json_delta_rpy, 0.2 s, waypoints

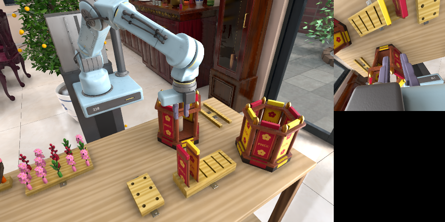R 671 156 245, 1 0 -100, -18 -98 0, 23. Camera 1103 -141 615, -72 39 -57, 50 87 -4

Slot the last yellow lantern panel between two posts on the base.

{"arm": {"position": {"x": 43.4, "y": -7.0, "z": -14.0}, "rotation": {"roll": 0.0, "pitch": 0.0, "yaw": 6.0}}}
